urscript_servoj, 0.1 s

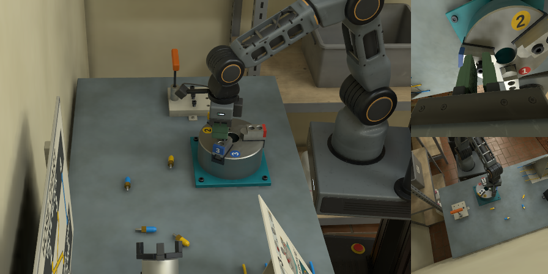R joints -24 12 106 0 63 26, 440 166 136, 0 0 -100, -4 -100 0, 12. Torso joints 442. Base. Camera 469 1470 1162, 0 -78 -63, -100 -4 5
servoj([-0.4104, 0.2018, 1.8426, 0.0052, 1.0960, 0.4504])
rq_move(222)
set_torso([0.442])
set_base([0.000, 0.000, 0.0000])

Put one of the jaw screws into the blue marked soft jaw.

servoj([-0.4106, 0.2076, 1.8510, 0.0053, 1.0819, 0.4504])
rq_move(255)
set_base([0.000, 0.000, 0.0003])
